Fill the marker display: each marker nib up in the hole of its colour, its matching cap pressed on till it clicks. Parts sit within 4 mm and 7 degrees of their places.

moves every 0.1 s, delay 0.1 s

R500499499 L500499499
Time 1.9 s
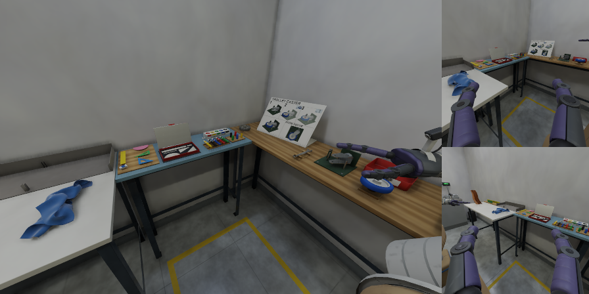C528 R584550334405507529530502596126t500426646i500574647e629562266 L392574258537507593593493463126t500575646i500426647e399589152 E470528

R500497499 L500497499
R500492499e500493498 L499493499e500496501
R499486499e501486497 L499487500e500490502
R499481499e501480497 L500481500e500484502
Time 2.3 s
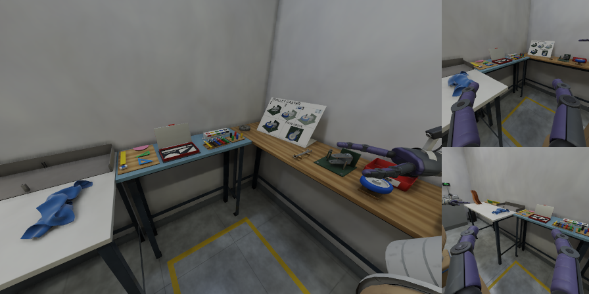C528 R584549334405507529529502596126t500426646i500574647e629562266 L392573258537507593593493464126t500575646i500426647e398590152 E470528

R500477499e501478498 L500477499e500482502
R500473499e501477499 L500473499e498480502
R500475500e501479499 L500476499e499481502
R499477500e501479499 L500478500e499481501
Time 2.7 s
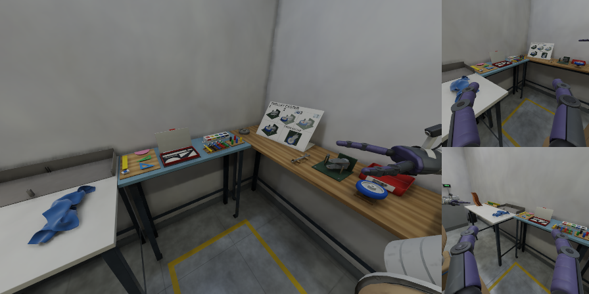C528 R584548335405507529529502596126t500426646i500574647e629561265 L392572259537508593593493464126t500575646i500426647e398591153 E470528

R500480499e500481499 L499480500e500481501
R500480499e500480499 L499479499e500480501
R500479500e500479499 L500479499e501480501
R499477500e500477499 L500477499e501479501
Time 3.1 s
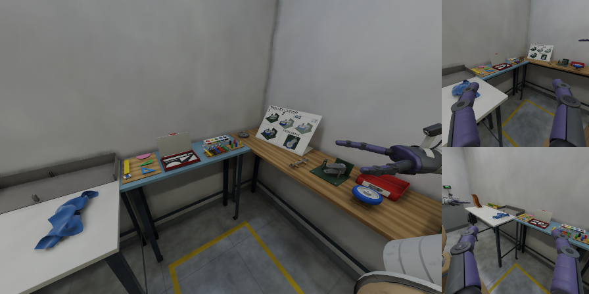C528 R583549335405507529529502596126t500426646i500574647e629561266 L392572259537508593593493463126t500575646i500426647e397591154 E470528

R499475499e501477499 L500476500e500478501
R500476499e500478498 L499477500e500479500
R500477499e500478499 L499478499e500479500
R500478500e500478499 L499478499e500480501
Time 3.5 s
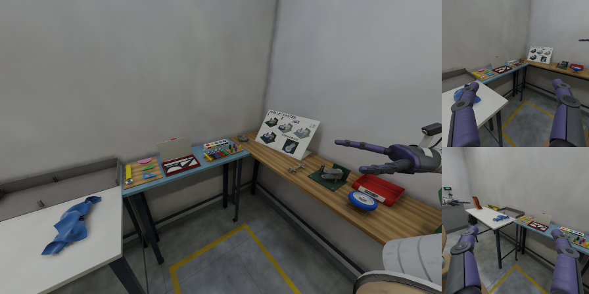C528 R583548336405507529529502596126t500426646i500574647e629560266 L391572260537508593593493464126t500575646i500426647e397591155 E470528

R499478500e500478499 L500478499e500480501
R499478499e500478499 L500478500e500480501
R500478499e500479499 L500478500e500479501
R500479499e500478498 L499480499e501479500
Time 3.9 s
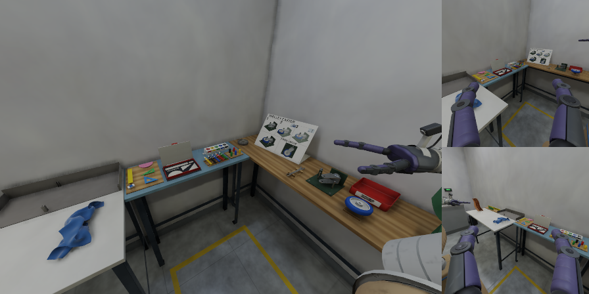C528 R583549336405507529529502596126t500426646i500574647e628561265 L391572260537508593593493464126t500575646i500426647e397592156 E470528

R500484500e500479497 L499485499e503481500
R499490499e500487497 L500491499e503489500
hold
hold
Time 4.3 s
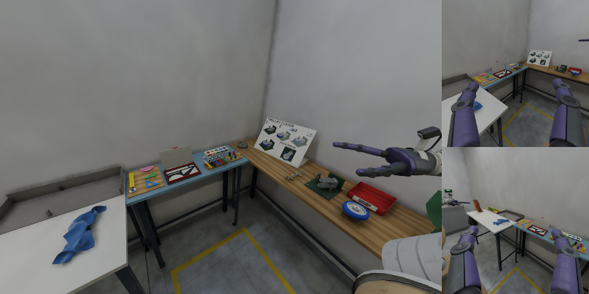C528 R583551336405507529530502596126t500426646i500574647e628560264 L391574260537507593593493464126t500575646i500426647e398592156 E470528

hold
hold
hold
B504496500
B512488500
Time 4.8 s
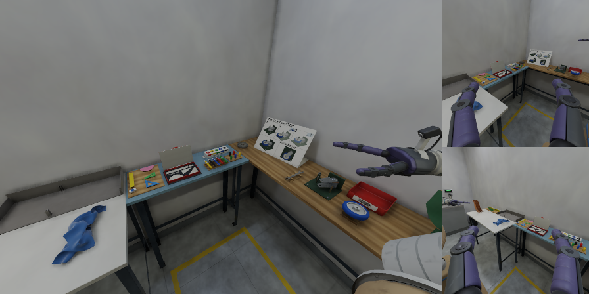C528 R583550336405507529530502596126t500426646i500574647e629560265 L391574260537508593593493464126t500575646i500426647e398592157 E470528

B521479500
L501499506 B529471500
B536463500
B540459500
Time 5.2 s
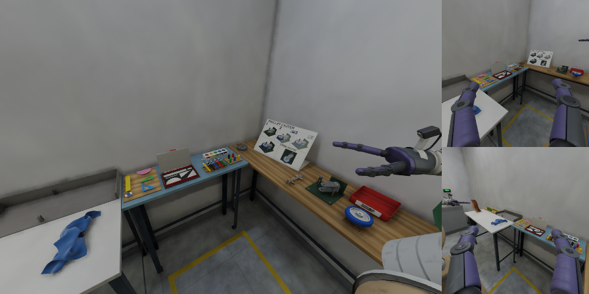C528 R583550337405507529530501596126t500426646i500574647e630560269 L391574261537507593593493463126t500575646i500426647e398592160 E470528

R501499500 B544455500
B546453501
B545454501
B541459500
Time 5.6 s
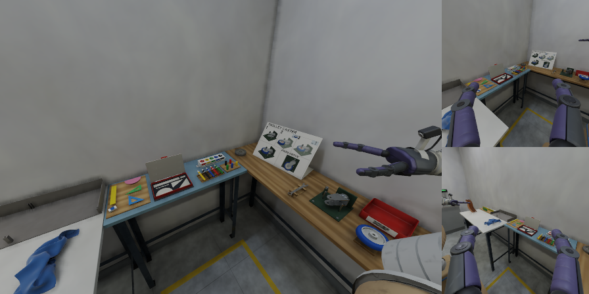C528 R583550336405507529530501596126t500426646i500574647e629560265 L391574260537507593593493464126t500575646i500426647e397592157 E470528

B537463500
B530470500
B522478500
B513487500
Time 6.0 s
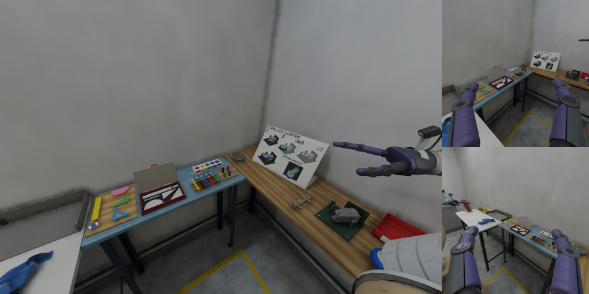C528 R583550336405507529529502596126t500426646i500574647e628560263 L391574259537508593593493464126t500575646i500426647e397592155 E470528

B506495500
B507499500
B514499500
B522498500
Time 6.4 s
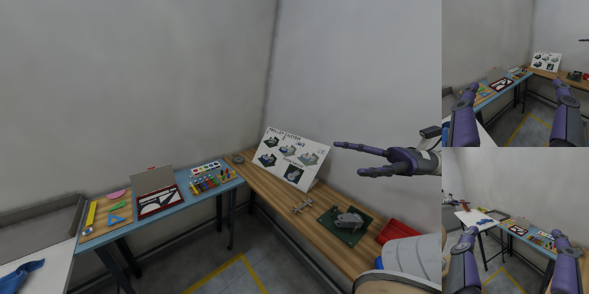C528 R583550336405507529529501596126t500426646i500574647e627560267 L391573260537507593593493464126t500575646i500426647e396592158 E470528

B529497500
B536496500
B542496500
B547495500
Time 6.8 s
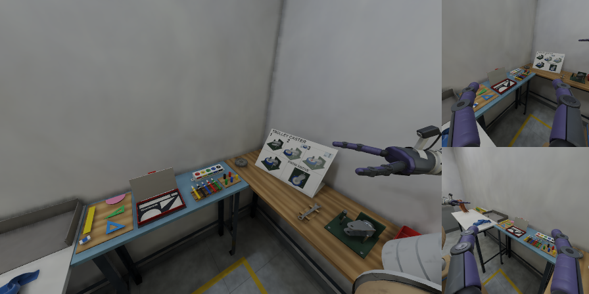C528 R583550337405507529529502596126t500426646i500574647e628560265 L391574260537508593593493464126t500575646i500426647e397592157 E470528

B552495500
B554495500
B555494500
B554494500
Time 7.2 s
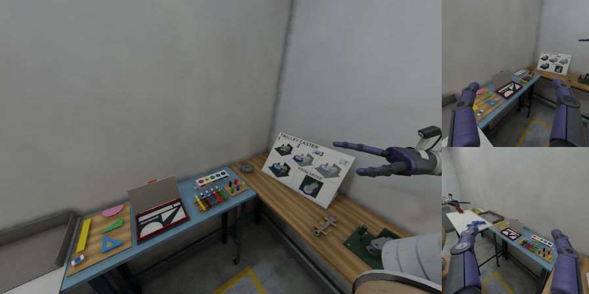C528 R583550336405507529530502596126t500426646i500574647e628560265 L391574260537508593593493464126t500575646i500426647e397592156 E470528

B552495500
B548495500
B544495500
B539496500
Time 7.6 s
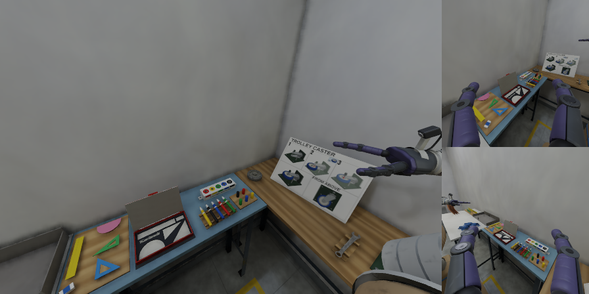C528 R583550336405507529529502596126t500426646i500574647e629560264 L391574260537508593593493464126t500575646i500426647e398592156 E470528

B532497500
B525497500
B517498500
B509499500
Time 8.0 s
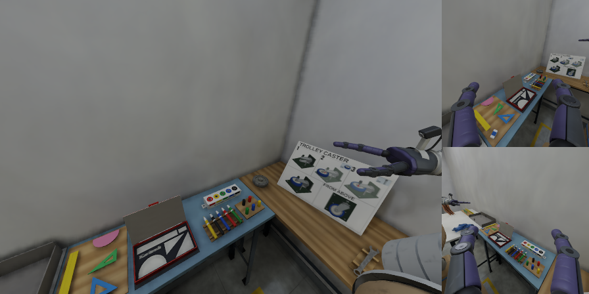C528 R583550336405507529529502596126t500426646i500574647e629560264 L391574260537508593593493463126t500575646i500426647e398592156 E470528

hold
hold
hold
hold
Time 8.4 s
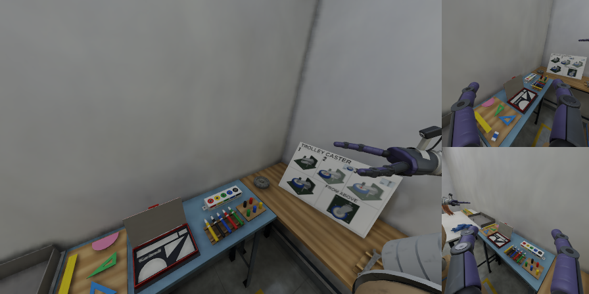C528 R583550336405507529530502596126t500426646i500574647e628560264 L391573260537507593593493463126t500575646i500426647e398592156 E470528

hold
hold
hold
hold
E496512
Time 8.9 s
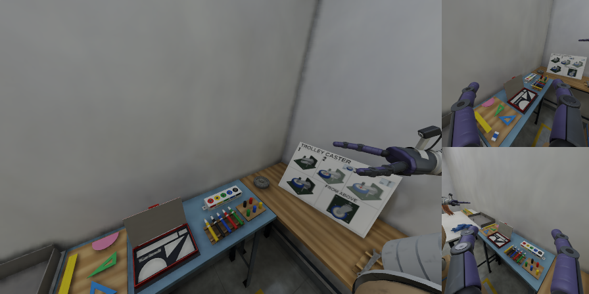C528 R583550336405507529529502596126t500426646i500574647e628560265 L391574260537508593593493463126t500575646i500426647e397592156 E470528

E487535
E478560
E474570
E478558
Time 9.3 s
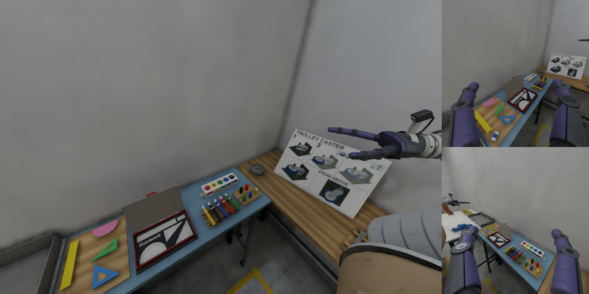C537 R577547342403507524524502597126t500426646i500574647e626557273 L390571255532508594595493469126t500575646i500426647e401589152 E467537

hold
hold
hold
hold
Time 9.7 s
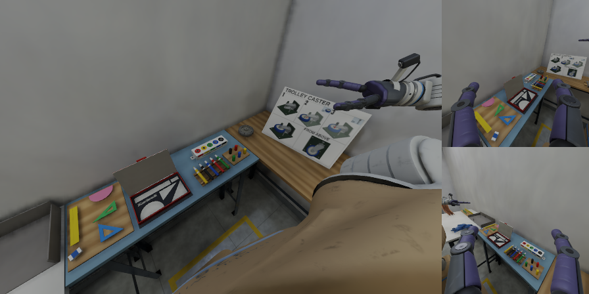C546 R570544348402507518518502598126t500426646i500574647e624554282 L388568251526508596596493474126t500575646i500426647e406586148 E463546

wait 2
R499499500t500501500i500499500
R496500504501501496500t500512500i500488500
R493502508503502492500e501491499
R488503513505504488500t500510499i500490499
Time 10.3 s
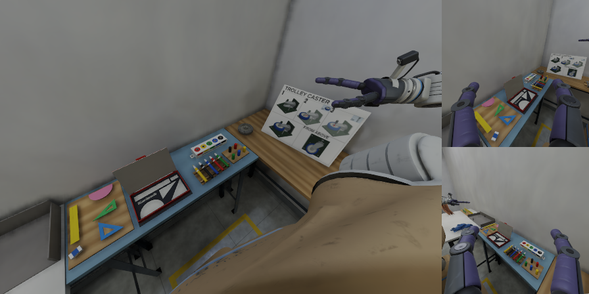C546 R569545349402509519519501598123t500430647i500570647e624554283 L388568250526508596596493474126t500575646i500426647e406586148 E463546

R484505517506505485500t500507499i500490499
R481505520508506484500t500506500i500489500
R478506522508506484500t500505500i500488500
R475506523509506484500t500506500i500488500
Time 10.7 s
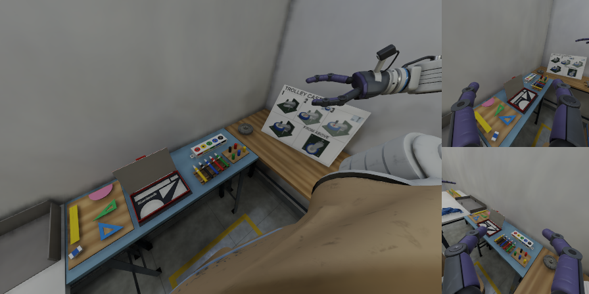C546 R563548356407527526524488596096t500442646i500555646e624550286 L388568250526508596596493474126t500575646i500426647e406586148 E463546

R471507524510506484500t500507500i500488500
R465508525511507485500t500508500i500488500
R459509525512507487500t500508500i500488500
R455510525512507488500t500508500i500488500
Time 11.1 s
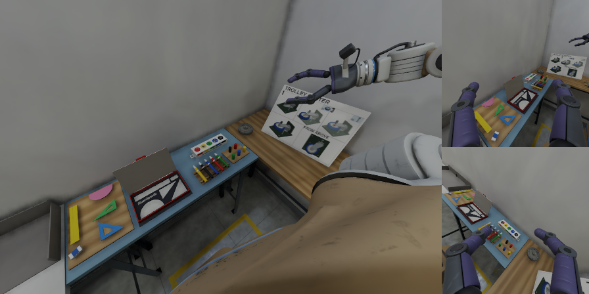C546 R552552367418542538526470592073t500451646i500540647e623548293 L388568250526508596596493474126t500575646i500426647e407586148 E463546

R453511523511507490500t500508500i500488500
R452512521510507493500t500510500i500488500
R451513518509507495500t500512500i500489500
R450516516508507497500t500512500i500495500
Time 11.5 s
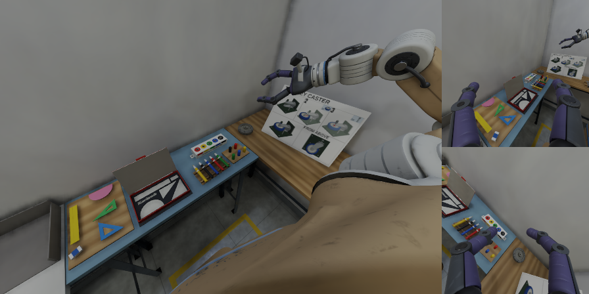C546 R532557378428547552528452583048t500462646i500526647e619543306 L388568250526508596596493475126t500575646i500426647e407586148 E463546

R450517514507508498500t500512500i500496500
R451519512505509500500t500512500
R451521509503509501500t500505498i500488496
R452525507501509501500t500504500i500499500
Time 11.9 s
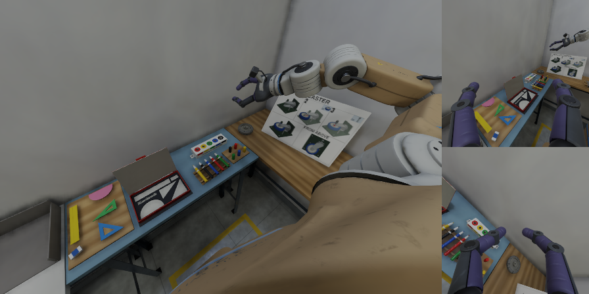C546 R511564385436544563535443575025t500477646i500519647e608538324 L388568250526508596596493475126t500575646i500426647e407586148 E463546

R455526505500509501500t500506498i500492497
R466521503499508501500t500513496i500485494e458506529
R477515500498506501500t500500501i500504501e469522519
R484512498498505501500e475537512
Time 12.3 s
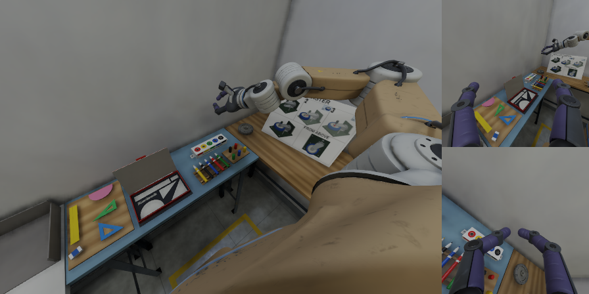C546 R492575388444543571545444570001t500488643i500506642e588541340 L389568250526508596596493475126t500575646i500426647e408586147 E463546

R488512499498505501500e476543507
R487512500498505501500e475540505
R483516500496506501500t500499500i500502501e466544502
R474526498493509501500e448558497
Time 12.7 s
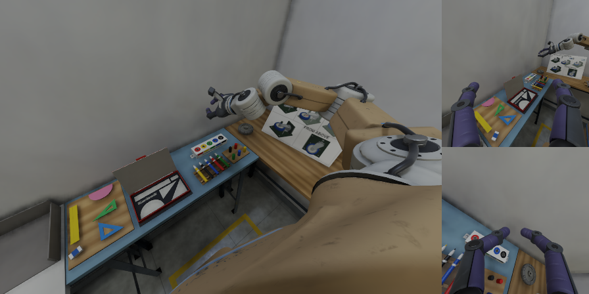C546 R487580388448545573550447569019t500482646i500517646e580553343 L389568250526508596596493474126t500575646i500426647e407586148 E463546

R470536496490512500500e436561489
R471541492487514499500e433555483
R475540488486514498500e436545476
R481538486486512497500e445537471
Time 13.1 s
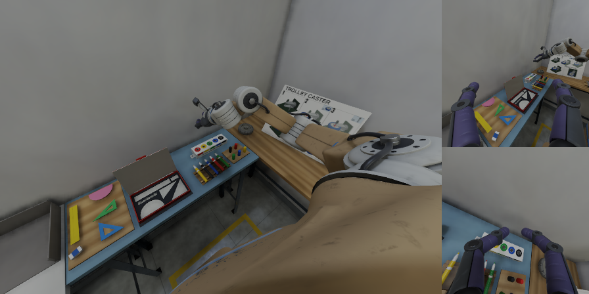C546 R476595387459556572560457567020t500481646i500518647e557577339 L389568250526508596596493475126t500575646i500426647e407586147 E463546

R486538482486511496500e453532467
R491538475486511495500e462529463
R496536469486510495500e472525463
R500535465485509494500e479521464
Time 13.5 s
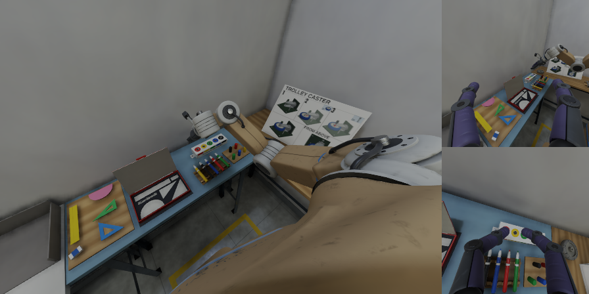C546 R470612380474572564569468565020t500481646i500518647e537591325 L389568250526508596596493474126t500575646i500426647e408586148 E463546

R503533466485508493500
R504530468484507493500
R504527472484507492500
R503523477485506492500
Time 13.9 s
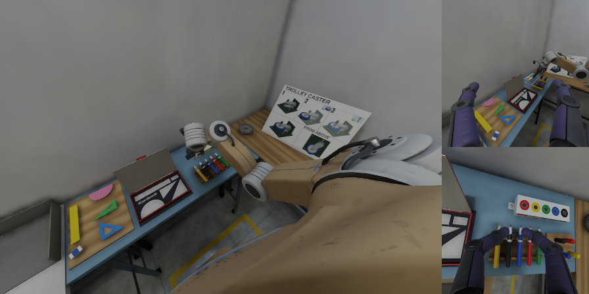C546 R471628366488587547574476563020t500481646i500518647e528599311 L389568250526508596596493474126t500575646i500426647e408586148 E463546

R503520482484505492500
R503517487484504492500
R503514491486503492500
R502510495489502493500
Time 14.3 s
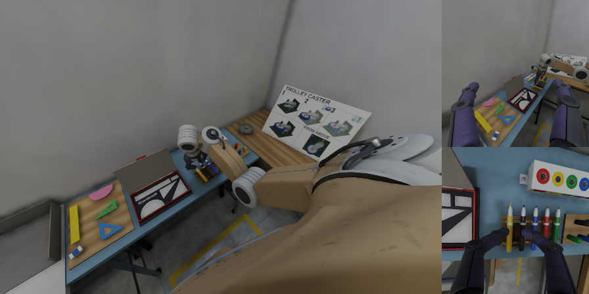C546 R472637357502597526576482562020t500481646i500518647e521597307 L389568250526508596596493474126t500575646i500426647e408586148 E463546

R502507497491502495500
R502504498494501497500
R502501499497501498500
hold
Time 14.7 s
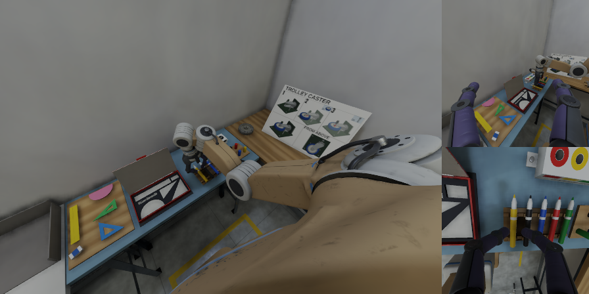C546 R473642355511599512577484562020t500481646i500518647e517592311 L389568250526508596596493474126t500575646i500426647e408586148 E463546

hold
hold
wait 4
R502498500
R503498500
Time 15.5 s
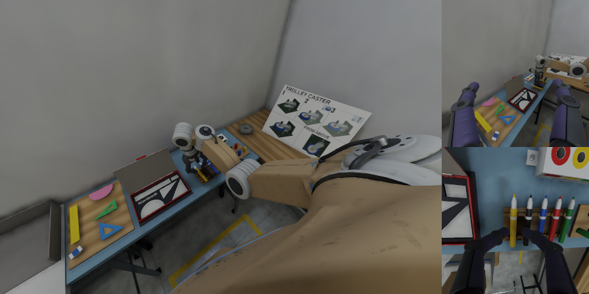C546 R473642355511599512577484562020t500481646i500518647e517592311 L389568250526507596596493474126t500575646i500426647e408586148 E463546

hold
hold
hold
R500502500497500499500
R498506500495500497500
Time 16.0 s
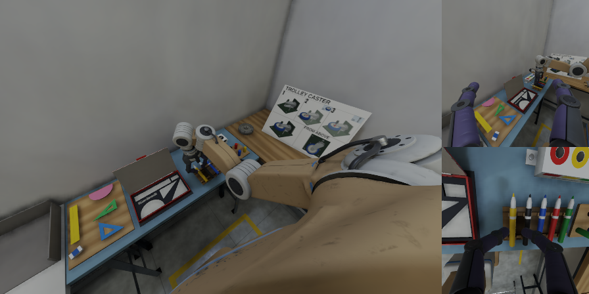C546 R473641355511599512577484562020t500481646i500518647e517592311 L389568250526507596596493474126t500575646i500426647e408586148 E463546

R498509500494501495500
R499509501493501495500
R500510501493501496500
R502510501495501496500
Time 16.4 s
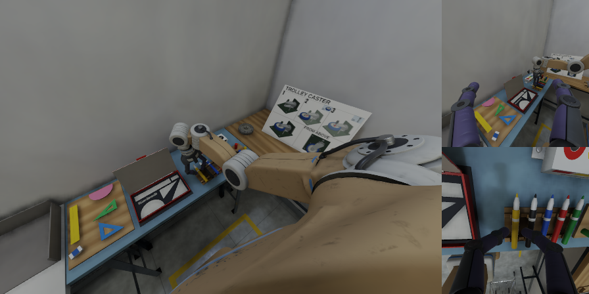C546 R472646355519598501576485563020t500481646i500518647e513584318 L389568250526507596596493474126t500575646i500426647e408586148 E463546

R503508501
R503506501499500500500t500505500i500495500e498491506
R503504500e499494504
R502501500t500505500i500495500
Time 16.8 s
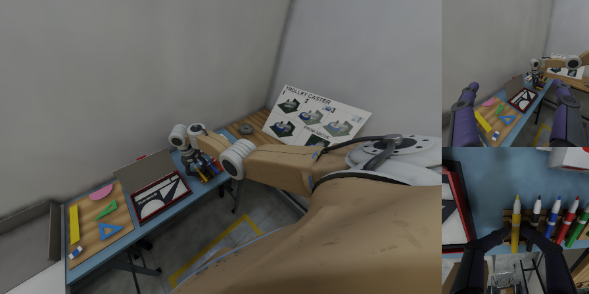C546 R472650356522598497576485563018t500483646i500517647e512581320 L389568250526507596596493474126t500575646i500426647e408586148 E463546

Rt500505500i500494500
R502499499t500502499i500495498
Rt500507496i500487494
R502498499t500513494i500479490
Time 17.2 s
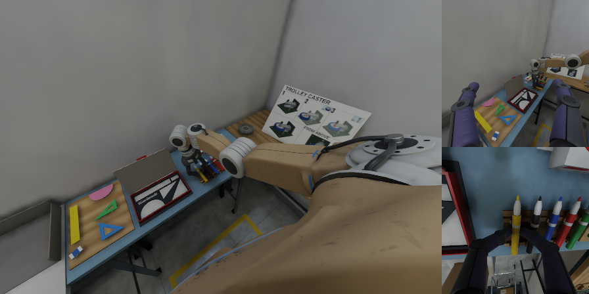C546 R472650356521598497576485563010t500487646i500514647e512580321 L389568250526507596596493474126t500575646i500426647e408586148 E463546

R500490498502500502500t500515493i500479489
R499481496504499504500i500479490
R500478496506499505500
R501478496508499506500
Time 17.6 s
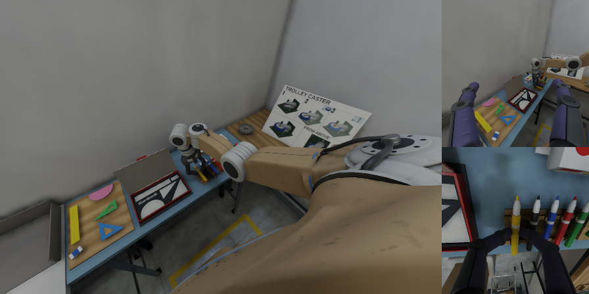C546 R472647355519598500576485563008t500488645i500512646e513584318 L389568250526507596596493474126t500575646i500426647e408586147 E463546

R501482496507499505500
R501487497505499504500
R501493499
hold
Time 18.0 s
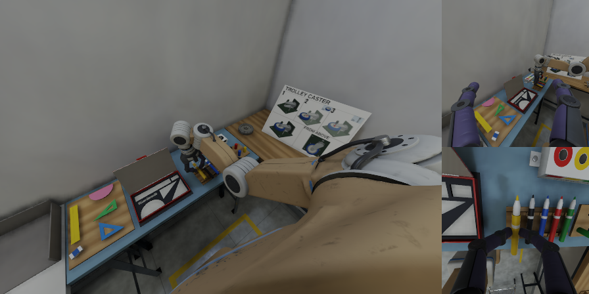C546 R471640355511599510577485563008t500488645i500512646e515591311 L389568250526507596596493474126t500575646i500426647e408586148 E463546

R502498500
hold
R501497499501500500500
R501492499503500503500
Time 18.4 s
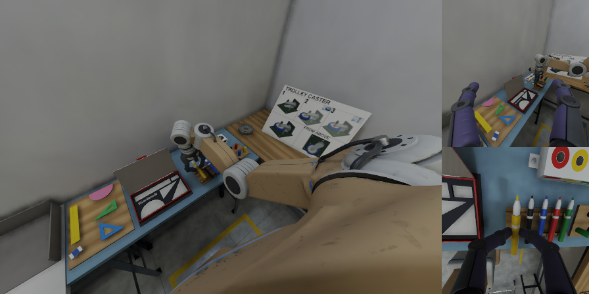C546 R471639355511599511576485563008t500488645i500512646e515591310 L389568250526507596596493474126t500575646i500426647e408586148 E463546

R501486499506499506500
R502480501509499509500
R502477505512500511500e512515487
R503476510513500512500e515514492
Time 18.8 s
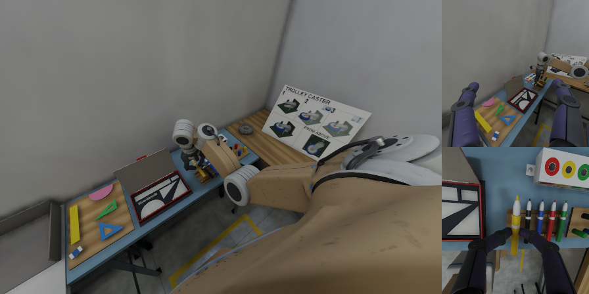C546 R471633355501598521577486562008t500488645i500512646e517596304 L389568250526507596596493474126t500575646i500426647e408586148 E463546

R503477515513499512500
R504479519513499512500
R505482522514499513500
R505484525514499513500
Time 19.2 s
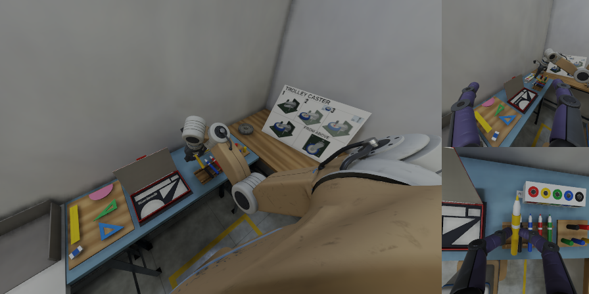C546 R471624363483590540579488560008t500488645i500512646e525600304 L389568250526507596596493474126t500575646i500426647e408586148 E463546

R505486526514499513500
R506489528514499513500
R506491529513499513500e560494534
R506494529512498514500e565486534
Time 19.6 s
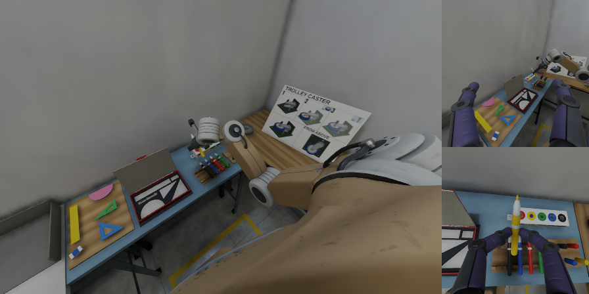C546 R472619373469578555580490559008t500488645i500512646e538601312 L389568250526507596596493474126t500575646i500426647e408586148 E463546

R506497528513498514500e564478532
R507500527514498514500e554476526
R507502527514499514500e541480516
R507505524514499514500e525490505
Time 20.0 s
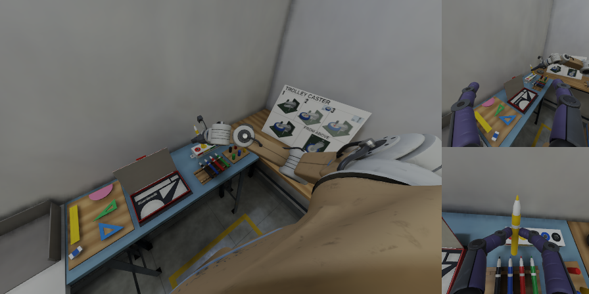C546 R473617385455559567580494559008t500488645i500512646e562593324 L389568250526507596596493474126t500575646i500426647e407586148 E463546

R507506522515499514500e514499497
R506509517515499513500e505506491
R505510513514500512500e498510489
R504510508512500510500
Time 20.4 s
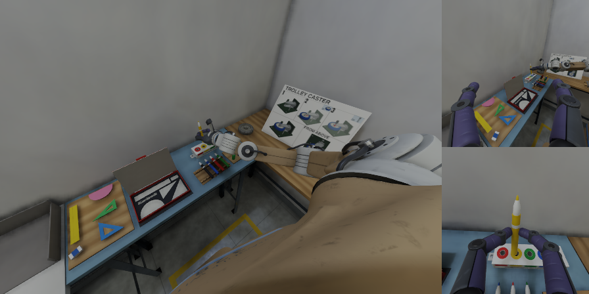C546 R474620394445536575580498560008t500488645i500512646e569592324 L389568250526508596596493474126t500575646i500426647e407586148 E463546

R503509504509500508500
R503506502506500506500
R502504500504500504500
hold
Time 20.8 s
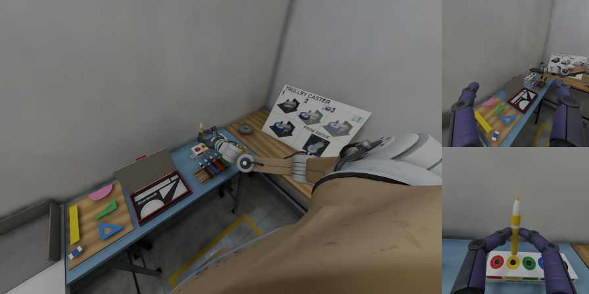C546 R475623397441519578580500560008t500488645i500512646e567596320 L389568250526508596596493474126t500575646i500426647e407586148 E463546

hold
hold
hold
hold
R500509499501501500500
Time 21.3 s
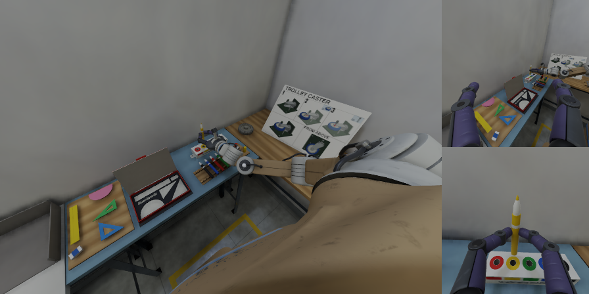C546 R475624397441517579580500560008t500488645i500512646e566596320 L389568250526508596596493474126t500575646i500426647e407586148 E463546

R500519498
R500520498
R501516499
R502512500
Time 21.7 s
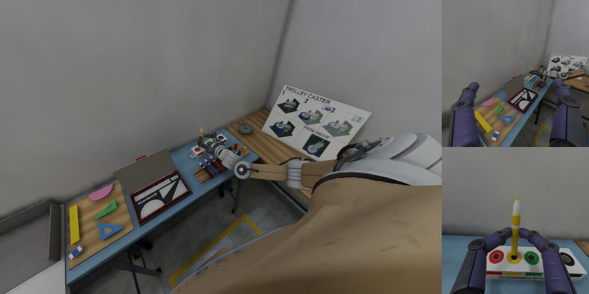C546 R475631397441517579580499560008t500488645i500512646e562599317 L389568250526508596596493474126t500575646i500426647e407586148 E463546

R502508499
R501504499
hold
hold
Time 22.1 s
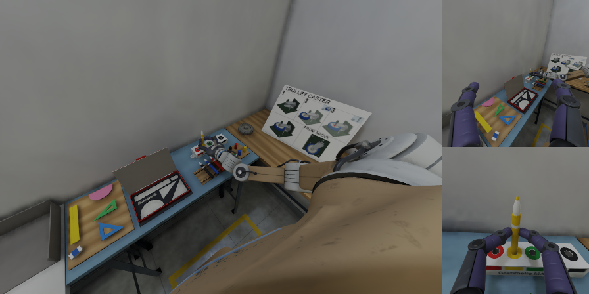C546 R475634396441517579580499560008t500488645i500512646e561600316 L389568250526508596596493474126t500575646i500426647e407586148 E463546

hold
R502506500
R502514500
R501514499
R500510499t500511495i500484493
